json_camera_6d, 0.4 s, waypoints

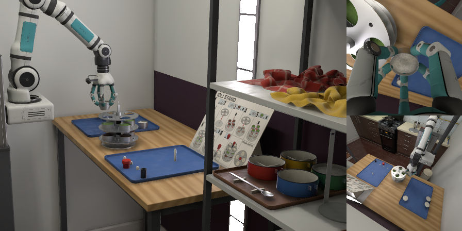R -337 -64 2403, 1 98 20, 5 -20 98, 52, tips 0 -33 146, 32 -11 146, 20 28 146, -20 27 146, -32 -10 146. Base. Camera 707, 2 -97 -24
{"arm": {"position": [-0.337, -0.064, 2.403], "rotation": [-0.998, 0.004, 0.055, 0.053, -0.203, 0.978], "gripper": 0.052, "thumb": [0.000, -0.033, 0.146], "index": [0.032, -0.011, 0.146], "middle": [0.020, 0.028, 0.146], "ring": [-0.020, 0.027, 0.146], "little": [-0.032, -0.010, 0.146]}, "base": [0.000, 0.000, 0.000]}

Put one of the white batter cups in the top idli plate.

{"arm": {"position": [-0.300, -0.079, 2.345], "rotation": [-1.000, 0.017, -0.009, -0.012, -0.199, 0.980], "gripper": 0.037, "thumb": [0.000, -0.021, 0.141], "index": [0.014, -0.005, 0.139], "middle": [0.009, 0.012, 0.138], "ring": [-0.009, 0.012, 0.139], "little": [-0.014, -0.005, 0.139]}, "base": [0.000, 0.000, 0.000]}
